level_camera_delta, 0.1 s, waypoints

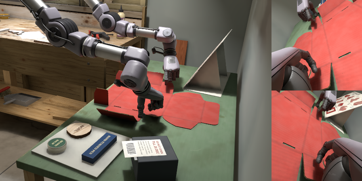R 74 488 911, 8 100 -1, 59 -3 81, 27, tips 15 17 108, 24 76 110, 5 44 74, -11 40 66, -27 38 59. L 186 486 1247, 7 100 -3, 2 3 100, 27, tips 16 -18 109, 23 -75 110, 5 -43 74, -11 -40 66, -27 -38 60. Base. Camera 515, 2 39 92, 100 -5 0

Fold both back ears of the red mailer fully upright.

R505505510495500504499t500500500i500500500m500500499r500500500l500500500 L495510490506500501499t499500499i500500500m500500499r500500500l500500500 B499500500
